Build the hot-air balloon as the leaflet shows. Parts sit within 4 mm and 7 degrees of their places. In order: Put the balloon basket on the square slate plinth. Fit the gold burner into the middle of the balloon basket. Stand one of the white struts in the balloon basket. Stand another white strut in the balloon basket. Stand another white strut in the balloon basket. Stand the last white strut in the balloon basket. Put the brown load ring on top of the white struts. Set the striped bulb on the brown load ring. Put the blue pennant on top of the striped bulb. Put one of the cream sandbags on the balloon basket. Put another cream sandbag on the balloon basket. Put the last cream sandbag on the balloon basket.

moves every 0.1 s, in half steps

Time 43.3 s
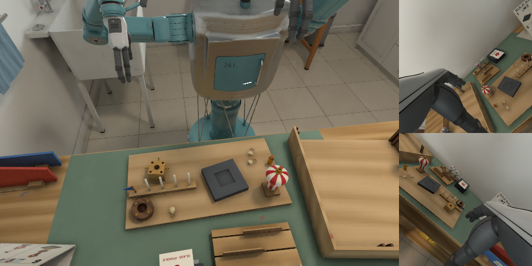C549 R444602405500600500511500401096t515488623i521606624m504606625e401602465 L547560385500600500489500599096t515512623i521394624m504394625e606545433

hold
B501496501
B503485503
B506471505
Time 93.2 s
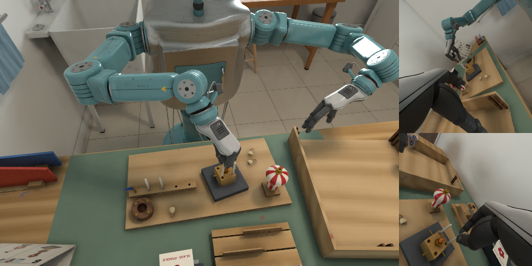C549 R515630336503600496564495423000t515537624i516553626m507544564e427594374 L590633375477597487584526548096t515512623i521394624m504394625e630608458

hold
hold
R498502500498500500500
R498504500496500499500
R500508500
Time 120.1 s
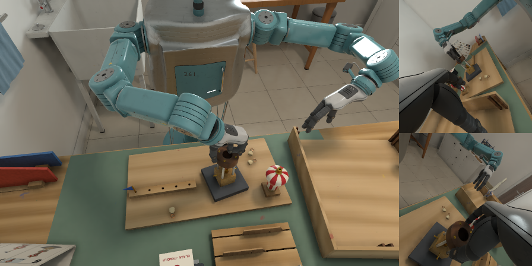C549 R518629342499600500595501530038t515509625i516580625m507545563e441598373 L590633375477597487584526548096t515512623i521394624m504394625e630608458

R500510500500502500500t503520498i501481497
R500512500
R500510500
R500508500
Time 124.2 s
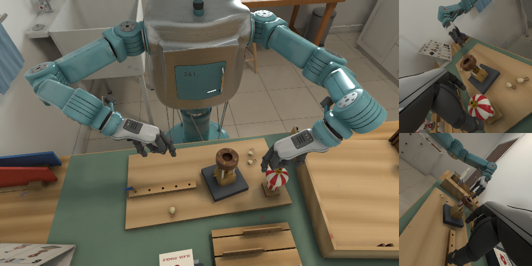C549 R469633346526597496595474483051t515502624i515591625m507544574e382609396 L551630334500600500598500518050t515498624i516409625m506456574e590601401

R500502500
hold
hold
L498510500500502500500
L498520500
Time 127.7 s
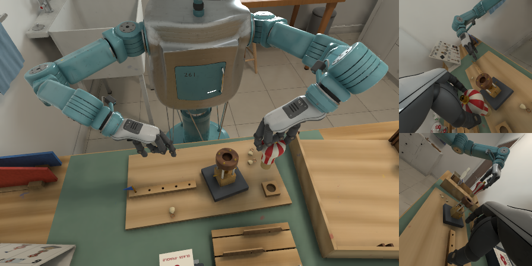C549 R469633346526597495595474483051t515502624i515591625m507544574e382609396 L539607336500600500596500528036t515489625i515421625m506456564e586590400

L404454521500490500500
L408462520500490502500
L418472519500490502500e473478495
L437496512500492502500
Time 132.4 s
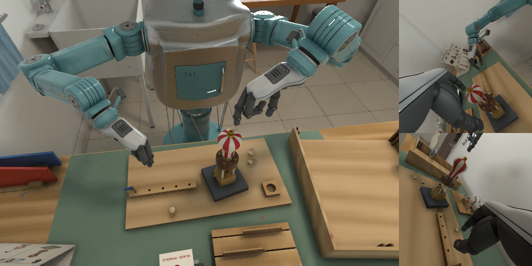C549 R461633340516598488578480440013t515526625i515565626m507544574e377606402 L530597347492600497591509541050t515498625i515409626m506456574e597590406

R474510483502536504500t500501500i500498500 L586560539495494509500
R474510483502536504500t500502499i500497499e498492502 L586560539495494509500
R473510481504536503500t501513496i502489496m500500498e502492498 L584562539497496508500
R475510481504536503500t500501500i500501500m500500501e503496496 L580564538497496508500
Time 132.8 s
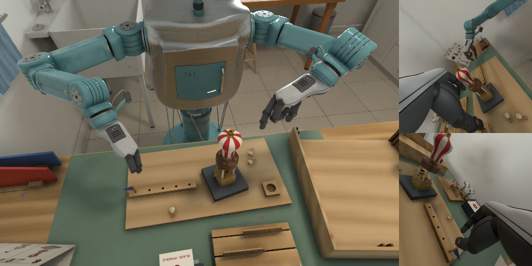C549 R454636336509599487557484419001t515534623i516556624m507544573e377604402 L550612356484598492588518544050t515498625i515409626m506456574e615602421

R476512483504536503500t500501500i500500501m500500501 L562572530495494509500
R476510483504536503500t501506499i501495499m500500498 L543574521495496509500
R476510483504536501500t500499501i500501501m499500500 L524568511497498506500
R475512481504536501500t500496501i499506501 L510556503499498504500
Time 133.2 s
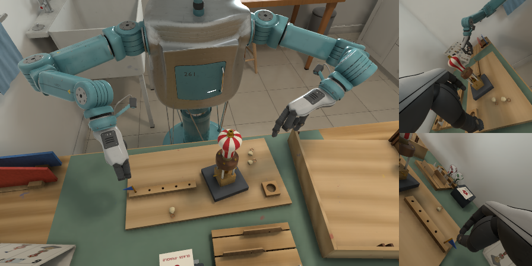C549 R449638332504599489534488407000t516539622i517553624m506544572e378605400 L560627361478597488585525546050t515498625i515409626m506456574e623611435

R478514485504534501500t499494502m500500502 L502540502
R482514488504530501500 L500524500500498500500
R489514491502524502500 L500510500
R493514495502518502500 Le503494504
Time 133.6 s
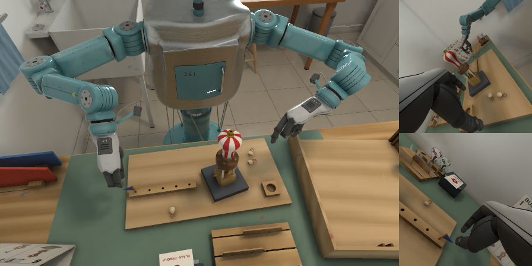C549 R445641329501600491512491401005t515532624i516561625m506544574e380605398 L560633361478597487584526547050t515498625i515409626m506456574e623614437

R498512498502512502500 L500500500
R500508502502508500500
hold
R500502500
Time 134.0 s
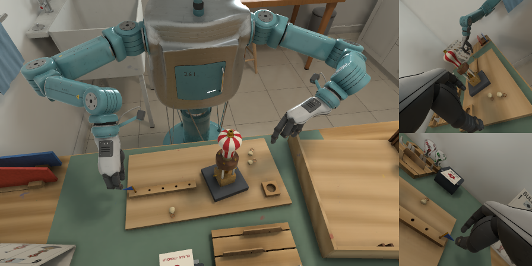C549 R444643329501600492505492400005t515532624i516561625m506544574e381606397 L560633361478597487584526547050t515498625i515409626m506456574e624613437

hold
hold
R508508501
R516514502
R520520501
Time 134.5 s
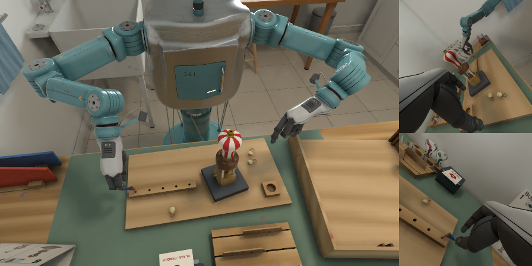C549 R446644329501600492506492400005t515532624i516561625m506544574e382607396 L560633361478597487584526547050t515498625i515409626m506456574e624613437

R518520502
R510524501
R504526499
R500522500
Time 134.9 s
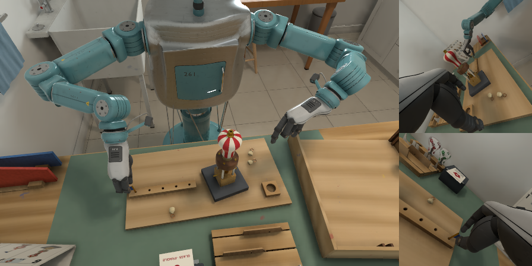C549 R449649329500600492506492400005t515532624i516561625m506544574e383609395 L560633361478597487584526547050t515498625i515409626m506456574e624613437

R500518500
hold
hold
hold
Rt500506500i500496500
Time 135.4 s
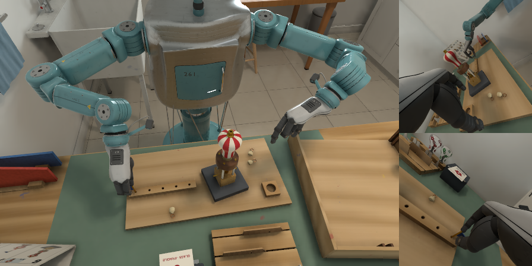C549 R449651329501600492506492400005t515532624i516561625m506544574e383610395 L560633361478597487584526547050t515498625i515409626m506456574e624613437

hold
Rt500506500i500496500
Rt500505500i500496500
Rt500505500i500496500
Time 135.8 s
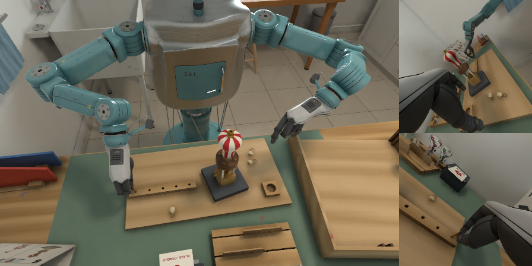C549 R449651329501600492506492400000t515539625i516556625m506544574e383610395 L560633361478597487584526547050t515498625i515409626m506456574e624613437

Rt500504500i501495500
R500490500t500502499i500498499e500488498
R500474500t501506498i501495498m500500498
R506452501500498500500t501508497i501494497m500500497
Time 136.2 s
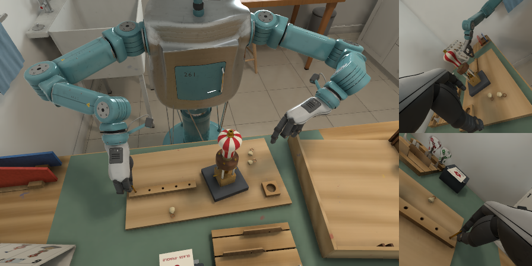C549 R449649329501600492506492400000t515541625i516555625m506544574e383608395 L560633361478597487584526547050t515498625i515409626m506456574e624613437

R517438504500496502500i501494498m500500497
R531426506500496502500m500500497
R547418508500494502500m500500497
R558412511500494502500m500500497
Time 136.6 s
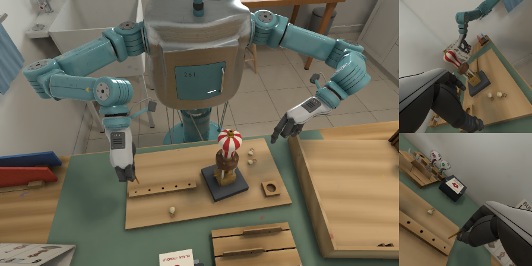C549 R455634331500600492509492401000t515542624i516555625m506544570e388603390 L560633361478597487584526547050t515498625i515409626m506456574e624613437

R562412510500494502500e548452466
R564416512500494502500m500500497
R570424513500494502500
R580432514500494500500
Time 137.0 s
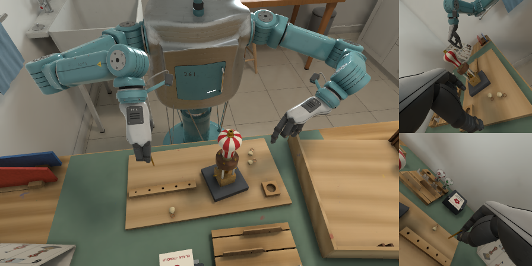C549 R469616333499600492514493401000t515542624i516555625m506544567e400593383 L560633361478597487584526547050t515498625i515409626m506456574e624613437

R586440513500494500500m500500498
R591444516500494500500
R591448516500492502500
R591448516498492502500e585454489
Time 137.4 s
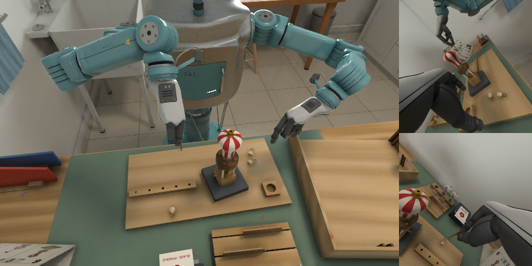C549 R488604337498600493518493402000t515542624i516555625m507544565e417585377 L560633361478597487584526547050t515498625i515409626m506456574e624613437

R593448516498494500500e584452497
R589450515500494500500
R580454514500494502500
R570464511
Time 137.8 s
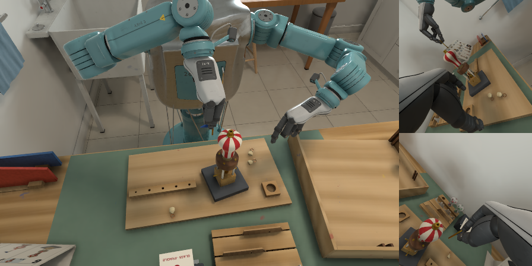C549 R506593340497600493523494403000t515542624i516555625m507544565e435576377 L560633361478597487584526547050t515498625i515409626m506456574e624613437

R558472511498496500500
R539486507
R521504503
R506512501500498500500
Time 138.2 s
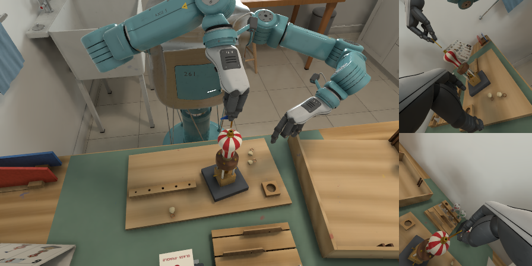C549 R515590341497600492525493403000t515542624i516555625m507544565e444573379 L560633361478597487584526547050t515498625i515409626m506456574e624613437

hold
hold
L500500500
hold
R500502500498500498500
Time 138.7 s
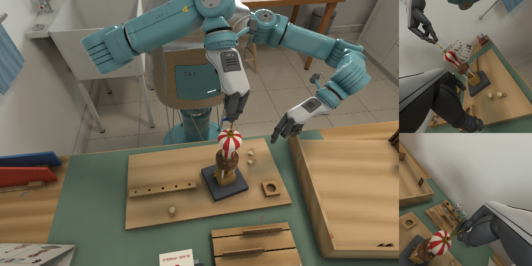C549 R515591341497600492525493404000t515542624i516555625m507544565e444574379 L560633361478597487584526547050t515498625i515409626m506456574e624613437

R500506500496498497500
R498508500496498497500
R498508502496498499500
R498508502
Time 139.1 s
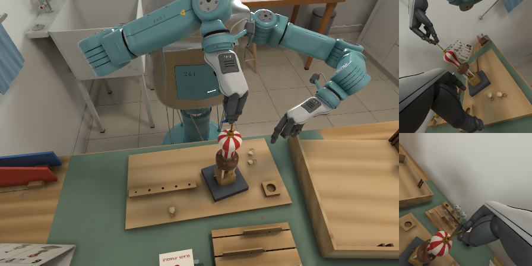C549 R515592341499599489527490404000t515542624i516555625m507544565e442575378 L560633361478597487584526547050t515498625i515409626m506456574e624613437

R500510500
R500510498
R500510500
R500510500
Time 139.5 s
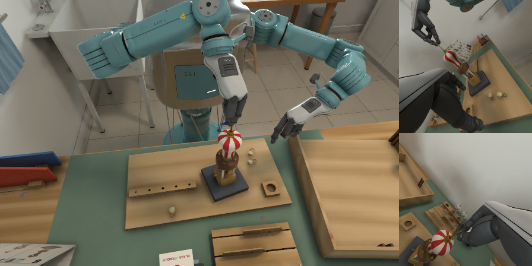C549 R515594341499599489527489404000t515542624i516555625m507544565e441576377 L560633361478597487584526547050t515498625i515409626m506456574e624613437

R500510500
R500508500
hold
hold
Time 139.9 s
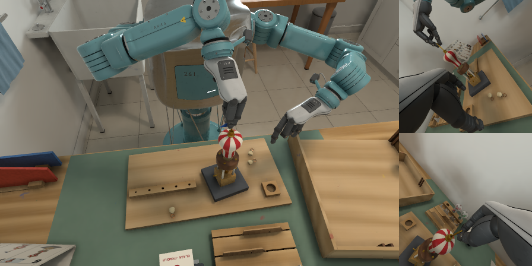C549 R515596341499599488527489404000t515542624i516555625m507544565e441577377 L560633361478597487584526547050t515498625i515409626m506456574e624613437

Rt501504499i501495499
Rt500501500i500498500
Rt500499500i500501500
Rt500499500
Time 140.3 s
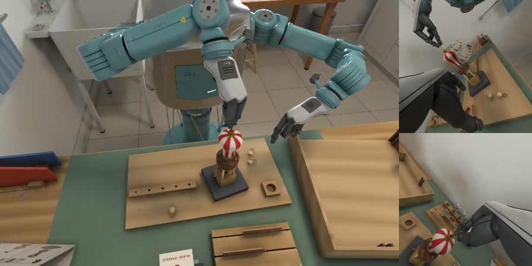C549 R515596342499599489527489404000t515541625i516555626m507544565e441577377 L560633361478597487584526547050t515498625i515409626m506456574e624613437

Rt500498499i500502499
R500498500t500498500i499503500
R500488500t500493500i499506500m500500502
R500476500
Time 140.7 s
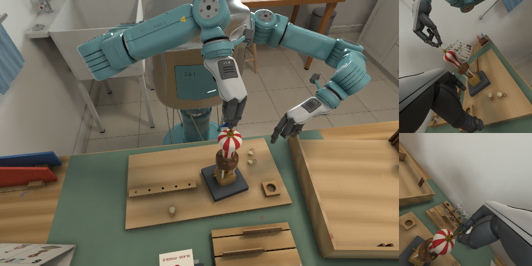C549 R515595341499599489527489404000t515539624i516557625m507544565e441577377 L560633361478597487584526547050t515498625i515409626m506456574e624613437

R500470500t500495500i500503500m500498504
R502472500i500501500m500498505
R500480500
R500488500
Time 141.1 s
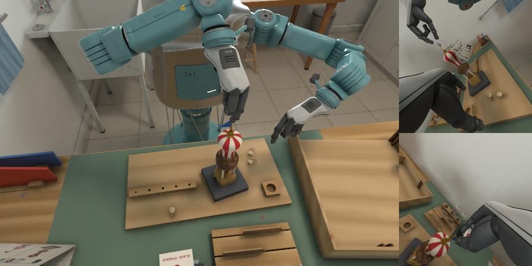C549 R515589342499599489527489404004t515533624i516561625m507542571e442574378 L560633361478597487584526547050t515498625i515409626m506456574e624613437

R500494500t500499500m500500502
hold
Rm500501502
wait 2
Rt500495501i499506501
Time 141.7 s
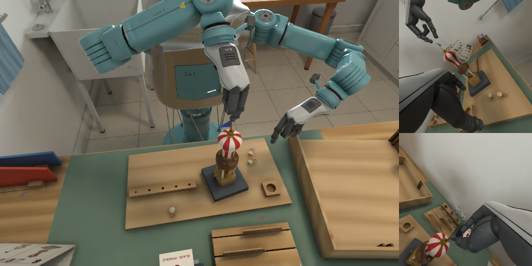C549 R515589342499599489527489404005t515532624i516562625m507543573e443573379 L560633361478597487584526547050t515498625i515409626m506456574e624613437

Rt500482503i499521503
Rt500468502i499534501m500501501
Rt501464498i500533497
Rt501472496i501523495
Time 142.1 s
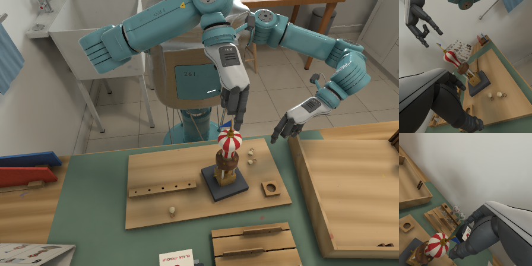C549 R515589342499599489527489404050t515503627i514594627m507544574e443573379 L560633361478597487584526547050t515498625i515409626m506456574e624613437

hold
Rt500494498
hold
hold
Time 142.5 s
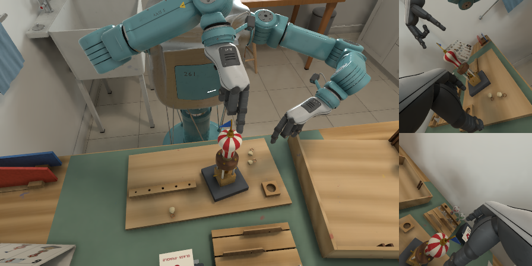C549 R515589342499599489527489404069t516488623i515601625m507544574e443573379 L560633361478597487584526547050t515498625i515409626m506456574e624613437

hold
hold
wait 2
R491496493500492500500t500506501i500499500
R480498484500482502500t500512501i500494500
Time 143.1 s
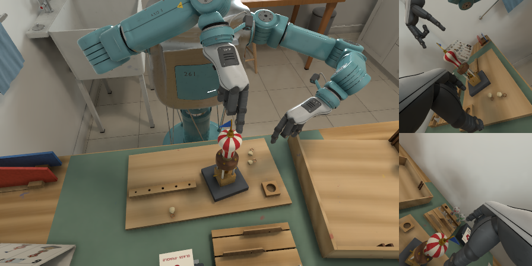C549 R515588341499599488529489405067t516489623i515600625m507544574e442574378 L561633361478597487584526547050t515498625i515409626m506456574e624613437

R466516472498474502500t500515500i500490500e452520490
R457536463498468502500t500514495i500492499e434534488
R450548460498464502500t500513487i500491491
R448548460498464502500t500511484i500489484
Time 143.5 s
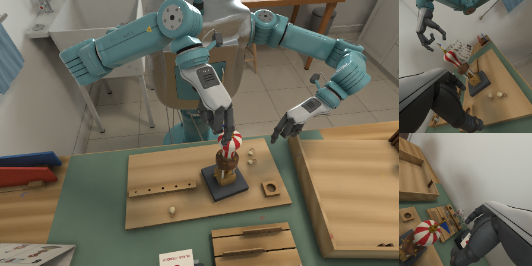C549 R505596333500599487552489416038t516511616i515585621m507544574e430580376 L560633361478597487584526547050t515498625i515409626m506456574e624613437

R448550460496464503500t500509488i500490484
R450548458496464503500t501511493i501491490
R448548458498464502500t501510498i501490497
R448548458498464500500t500505499i501491499
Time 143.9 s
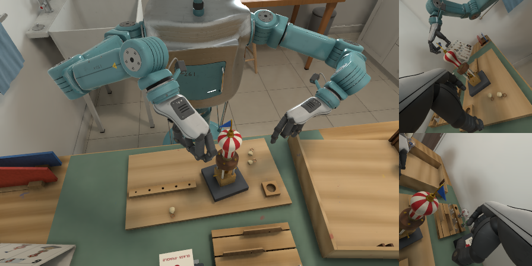C549 R494606324502599485573488433020t517523607i517572608m507544574e418591376 L560633361478597487584526547050t515498625i515409626m506456574e624613437

R450550458496464501500t500501500i501495500
R450552460496464503500i500497500
R453554462496464503500
R457558465496462501500t500503500i500499500
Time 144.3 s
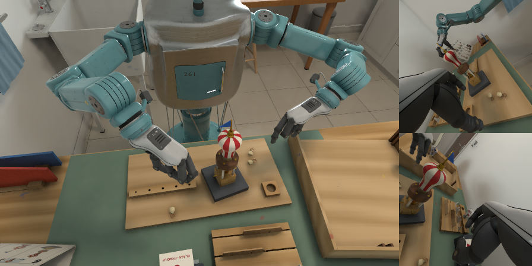C549 R484617316506599484588487455017t517523607i517567608m507544574e411600377 L560633361478597487584526547050t515498625i515409626m506456574e624613437

R466566474496462501500t500501499i500498499
R478574483496464501500t501504499i501495498m500500498
R489578489496464503500t501500500i500499500m499500500
R496580497496464501500t500503499i500498499m500500499e512536496
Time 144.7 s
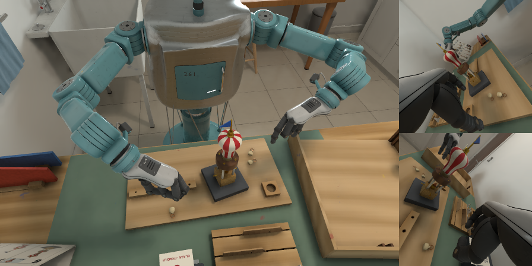C549 R480633312510598484597487480013t517526606i518565607m506544574e411609377 L560633361478597487584526547050t515498625i515409626m506456574e624613437

R500580500496464501500t500501501i500503501m500500501e514532498
R498580500496464501500
R498572500498466500500
R500564500498472500500
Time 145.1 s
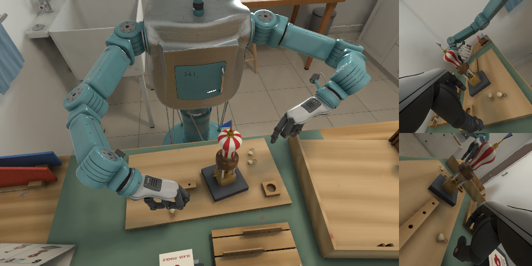C549 R480649312514598485599486506013t517527607i518567608m506544574e416616377 L560633361478597487584526547050t515498625i515409626m506456574e624613437

R500550500498478500500
R500536500498482500500
R500526500498488500500
R500520500498492500500
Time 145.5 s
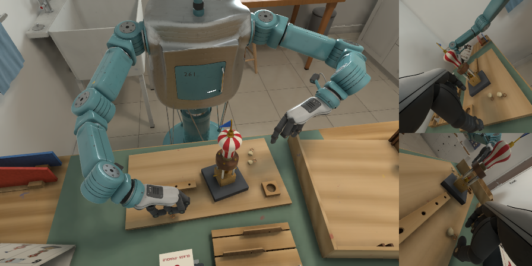C549 R480657313516598485598486517013t517527607i518567608m506544574e420619376 L560633361478597487584526547050t515498625i515409626m506456574e624613437

R500510500
R500502500500498500500
hold
hold
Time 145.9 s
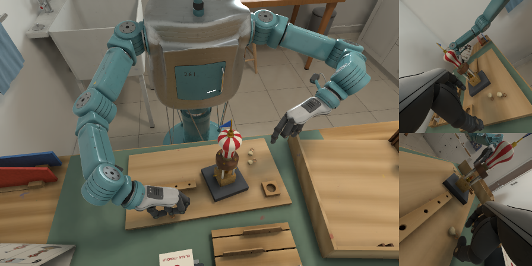C549 R480658313517598485597486519013t517527607i518567608m506544574e421619376 L560633361478597487584526547050t515498625i515409626m506456574e624613437

R497508506
R496514513500502500500
R496518517
R498518516
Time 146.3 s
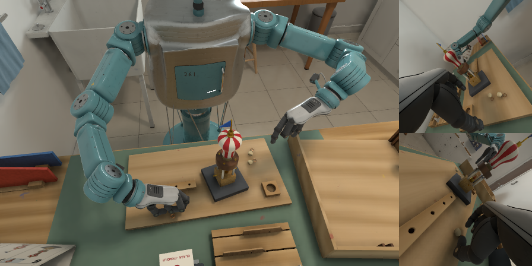C549 R479660315516598485597486518013t517527607i518567608m506544574e418622377 L560633361478597487584526547050t515498625i515409626m506456574e624613437

R497518510
R498518502
R500514500
R500512500
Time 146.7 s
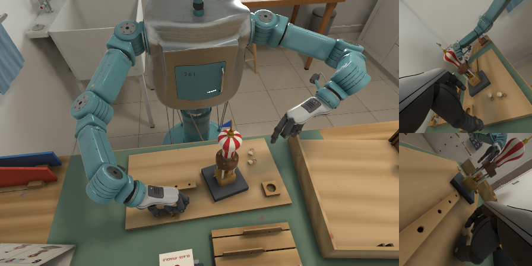C549 R479664316517597485597486518013t517527607i518567608m506544574e417624378 L560633361478597487584526547050t515498625i515409626m506456574e624613437

hold
R500506500
Rt500499500
hold
Rt501502500i500497500
Rt500504501i500495500
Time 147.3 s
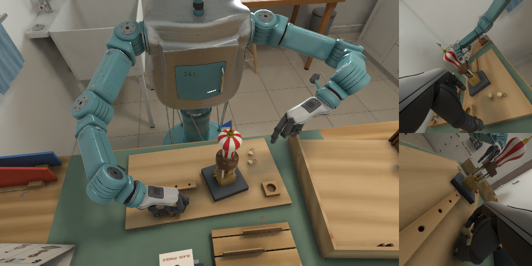C549 R479664316516598485597486518012t517528606i518566608m506544574e417624378 L560633361478597487584526547050t515498625i515409626m506456574e624613437

Ri500495500
Rt500503501i500495500
Ri501495500
Rt501502500i501495500
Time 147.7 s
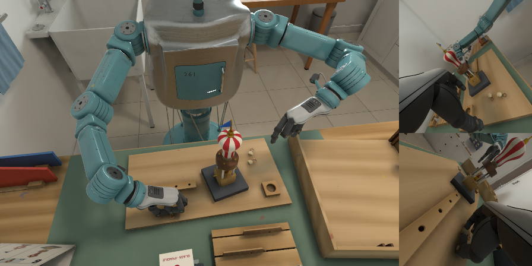C549 R479664316516598485597486518005t517532606i518559608m506544574e417624378 L560633361478597487584526547050t515498625i515409626m506456574e624613437

Rt501502500i501495500
Rt501499500i500499499
Rt500501499i500498498m500500498
Rm500500497
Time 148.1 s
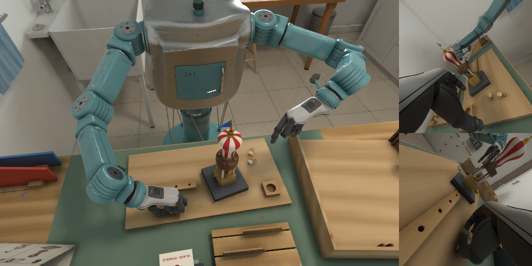C549 R479664316517598485597486518004t517532606i518558607m507544573e417624378 L560633361478597487584526547050t515498625i515409626m506456574e624613437

R500502502t500503499i500497499m500500497
R500492502m500500497
R500482500m500500497
R500478498m500500497
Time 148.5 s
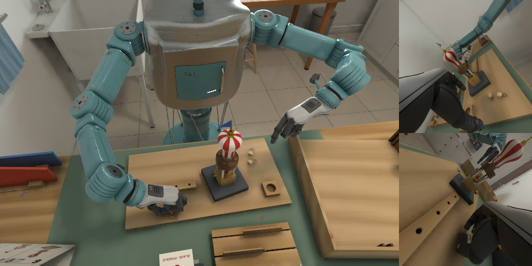C549 R479662316516598485597486518003t517533606i518558608m507544569e417623378 L560633361478597487584526547050t515498625i515409626m506456574e624613437

R500484500
R500492500t500501499m500500498
hold
hold
hold
